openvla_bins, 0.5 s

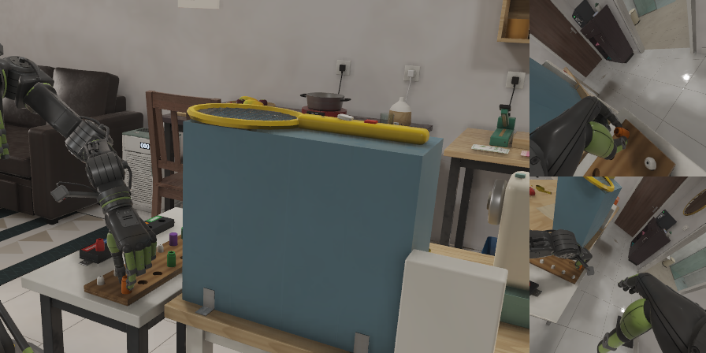R -507 -51 1026, -5 96 27, 81 19 -55, 96, tips 15 -12 123, 21 106 124, 4 106 125, -13 107 122, -28 104 102. L -266 201 1095, -2 97 24, -65 -20 73, 5, tips 15 -32 124, 16 -60 125, 6 -44 73, -10 -40 65, -21 -39 59. Base. Camera 538, 4 -96 -27

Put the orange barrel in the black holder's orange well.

128 128 128 128 128 128 255 128 128 128 128 128 128 128 128 128 128 128 128 128 128 128 128 107 138 128 128 128 2 128 127 128 128 128 128 128 128 125 128 128 125 128 128 125 128 128 128
